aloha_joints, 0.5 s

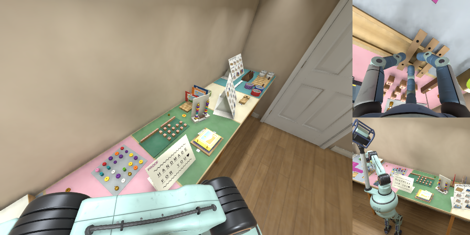R joints -56 60 61 -6 55 59, 354 549 48, 1 1 -100, 100 1 1, 28, tips 0 -22 147, 19 11 147, -20 11 147. Torso joints 302. Base. Camera 28 149 741, 51 -54 -67, -73 -69 0
[-0.976, 1.053, 1.057, -0.106, 0.967, 1.025, 0.20, 0.000, -0.022, 0.147, 0.019, 0.011, 0.147, -0.020, 0.011, 0.147, 0.302, 0.000, 0.000, 0.000]

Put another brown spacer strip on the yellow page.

[-0.973, 1.089, 1.050, -0.108, 0.938, 1.026, 0.20, 0.000, -0.022, 0.147, 0.018, 0.012, 0.146, -0.019, 0.011, 0.147, 0.302, 0.000, 0.000, 0.000]
